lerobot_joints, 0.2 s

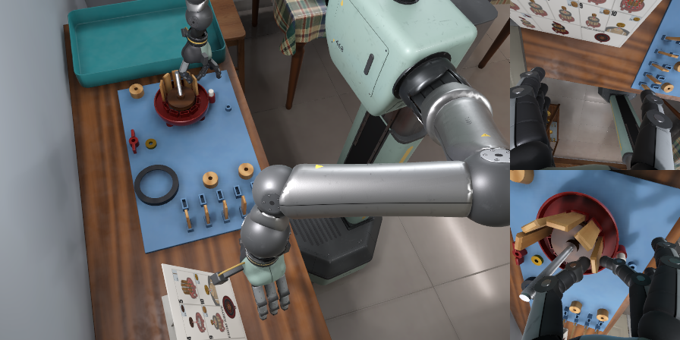R joints 104 75 -123 122 -63 -13 -56, 430 -366 138, 16 3 -99, -97 -17 -17, 12, tips 0 -16 145, 23 81 144, 0 14 146, -23 80 143. L joints -40 136 36 100 -70 31 -135, 532 358 347, 0 0 -100, 0 -100 0, 126, tips 0 76 145, 23 -74 147, 0 -74 147, -23 -74 147. Torso joints 804. Base. Camera 664 555 1183, -23 -44 -87, -91 40 4
{"right_j1.pos": 103.9, "right_j2.pos": 74.6, "right_j3.pos": -123.5, "right_j4.pos": 122.5, "right_j5.pos": -62.8, "right_j6.pos": -12.9, "right_j7.pos": -56.1, "right_grip.pos": 10, "right_thumb_x.pos": 0.0, "right_thumb_y.pos": -15.8, "right_thumb_z.pos": 145.0, "right_index_x.pos": 23.0, "right_index_y.pos": 81.1, "right_index_z.pos": 143.7, "right_middle_x.pos": 0.0, "right_middle_y.pos": 14.0, "right_middle_z.pos": 146.4, "right_ring_x.pos": -23.0, "right_ring_y.pos": 80.2, "right_ring_z.pos": 143.4, "left_j1.pos": -40.1, "left_j2.pos": 136.5, "left_j3.pos": 36.4, "left_j4.pos": 99.6, "left_j5.pos": -69.9, "left_j6.pos": 30.8, "left_j7.pos": -135.0, "left_grip.pos": 100, "left_thumb_x.pos": 0.0, "left_thumb_y.pos": 75.7, "left_thumb_z.pos": 144.9, "left_index_x.pos": 23.0, "left_index_y.pos": -74.1, "left_index_z.pos": 146.5, "left_middle_x.pos": 0.0, "left_middle_y.pos": -74.1, "left_middle_z.pos": 146.5, "left_ring_x.pos": -23.0, "left_ring_y.pos": -74.1, "left_ring_z.pos": 146.5, "t1.pos": 803.8, "forward.pos": 0.0, "left.pos": 0.0, "turn_left.pos": 0.0}

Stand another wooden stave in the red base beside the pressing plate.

{"right_j1.pos": 104.7, "right_j2.pos": 74.9, "right_j3.pos": -122.9, "right_j4.pos": 123.0, "right_j5.pos": -64.0, "right_j6.pos": -12.3, "right_j7.pos": -55.6, "right_grip.pos": 11, "right_thumb_x.pos": 0.0, "right_thumb_y.pos": -16.2, "right_thumb_z.pos": 144.9, "right_index_x.pos": 23.0, "right_index_y.pos": 95.3, "right_index_z.pos": 134.8, "right_middle_x.pos": 0.0, "right_middle_y.pos": 14.3, "right_middle_z.pos": 146.4, "right_ring_x.pos": -23.0, "right_ring_y.pos": 97.6, "right_ring_z.pos": 133.2, "left_j1.pos": -40.0, "left_j2.pos": 136.4, "left_j3.pos": 36.4, "left_j4.pos": 99.6, "left_j5.pos": -69.9, "left_j6.pos": 30.8, "left_j7.pos": -135.0, "left_grip.pos": 100, "left_thumb_x.pos": 0.0, "left_thumb_y.pos": 75.7, "left_thumb_z.pos": 144.9, "left_index_x.pos": 23.0, "left_index_y.pos": -74.1, "left_index_z.pos": 146.5, "left_middle_x.pos": 0.0, "left_middle_y.pos": -74.1, "left_middle_z.pos": 146.5, "left_ring_x.pos": -23.0, "left_ring_y.pos": -74.1, "left_ring_z.pos": 146.5, "t1.pos": 803.9, "forward.pos": 0.0, "left.pos": 0.0, "turn_left.pos": 0.0}
